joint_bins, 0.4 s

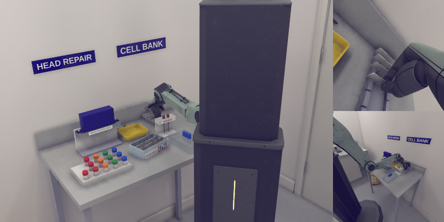R joints -47 20 77 -21 -52 9, 579 446 36, 28 -10 -95, 75 64 16, 0, tips 19 46 149, 22 62 150, 8 52 89, -13 49 79. Torso joints 697. Base. Camera -1081 -27 821, 89 23 -40, 23 -97 -4

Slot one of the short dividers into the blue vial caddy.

128 125 133 129 127 127 0 128 132 127 128 125 127 128 128 124 128 128 125 128 128 128 128
